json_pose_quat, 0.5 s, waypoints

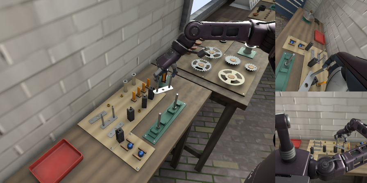R 486 -236 1051, 1 0 -100, 46 89 0, 41, tips 12 3 99, 13 75 98, 5 38 53, -8 34 48, -18 34 44. Base. Camera 223 276 1536, 44 -56 -70, -79 -62 1
{"arm": {"position": [0.486, -0.236, 1.051], "rotation": [0.004, 0.236, 0.972, -0.001], "gripper": 0.041, "thumb": [0.012, 0.003, 0.099], "index": [0.013, 0.075, 0.098], "middle": [0.005, 0.038, 0.053], "ring": [-0.008, 0.034, 0.048], "little": [-0.018, 0.034, 0.044]}, "base": [0.000, 0.000, 0.000]}

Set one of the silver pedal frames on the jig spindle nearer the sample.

{"arm": {"position": [0.434, -0.272, 1.040], "rotation": [0.000, 0.002, 1.000, -0.002], "gripper": 0.026, "thumb": [0.013, 0.010, 0.099], "index": [0.013, 0.068, 0.098], "middle": [0.005, 0.038, 0.052]}}
